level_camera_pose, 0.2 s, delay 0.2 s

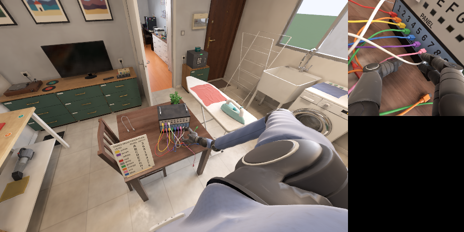R 79 946 740, -64 41 65, 46 -46 75, 40, tips 0 -18 177, 15 46 178, -15 44 178. Base. Camera 1738, 0 69 72, 100 0 0
R520736435436541565546454575040t500500500i500500500m500500500 B500500500

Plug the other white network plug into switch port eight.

R520736436436541565546454575047t500500499i500502501m500513502
